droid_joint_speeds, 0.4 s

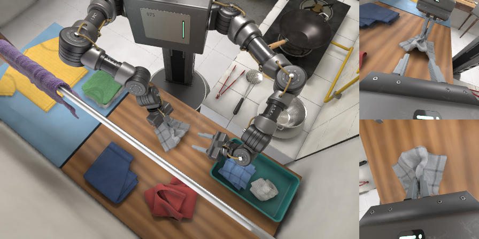R joints 109 0 -113 96 -45 3 -54, 524 94 835, 19 38 -91, 90 -44 0, 7. L joints 97 46 -113 76 -34 65 -135, 570 237 865, -20 -86 -47, -97 23 0, 50. Torso joints 576. Base. Camera 841 224 1751, -37 -9 -93, -22 98 -1

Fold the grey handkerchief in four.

[0.02, 0.14, 0.07, 0.15, 0.09, -0.13, 0.00, 0.94, 0.00, 0.00, 0.00, 0.00, 0.00, 0.00, 0.00, 0.55, 0.000, 0.000, 0.000, 0.000]
